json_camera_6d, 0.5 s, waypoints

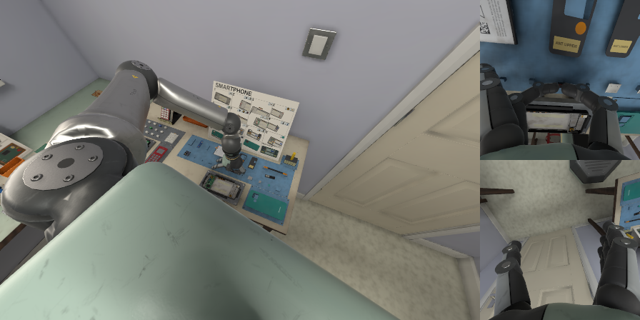R 521 152 245, 0 53 85, -84 -46 29, 126, tips 0 -75 145, 23 74 147, 0 74 147, -23 74 147. L -32 59 800, 1 53 85, 92 32 -21, 3, tips 0 11 130, 23 -100 132, 0 -9 132, -23 -103 129. Base. Head 33 58. Camera 1503, 0 -53 -85
{"right": {"position": [0.521, 0.152, 0.245], "rotation": [-0.546, 0.711, -0.443, -0.838, -0.464, 0.289], "gripper": 0.126, "thumb": [0.000, -0.075, 0.145], "index": [0.023, 0.074, 0.147], "middle": [0.000, 0.074, 0.147], "ring": [-0.023, 0.074, 0.147]}, "left": {"position": [-0.032, 0.059, 0.800], "rotation": [0.383, -0.784, 0.488, 0.924, 0.322, -0.208], "gripper": 0.003, "thumb": [0.000, 0.011, 0.130], "index": [0.023, -0.100, 0.132], "middle": [0.000, -0.009, 0.132], "ring": [-0.023, -0.103, 0.129]}, "base": [0.000, 0.000, 0.000], "head": [0.577, 1.013]}

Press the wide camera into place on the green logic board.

{"right": {"position": [0.521, 0.152, 0.245], "rotation": [-0.546, 0.711, -0.443, -0.838, -0.463, 0.289], "gripper": 0.126, "thumb": [0.000, -0.075, 0.145], "index": [0.023, 0.074, 0.147], "middle": [0.000, 0.074, 0.147], "ring": [-0.023, 0.074, 0.147]}, "left": {"position": [-0.032, 0.059, 0.800], "rotation": [0.383, -0.784, 0.489, 0.924, 0.321, -0.208], "gripper": 0.000, "thumb": [0.000, 0.008, 0.127], "index": [0.023, -0.092, 0.138], "middle": [0.000, -0.003, 0.128], "ring": [-0.023, -0.092, 0.138]}, "base": [0.000, 0.000, 0.000], "head": [0.577, 1.013]}
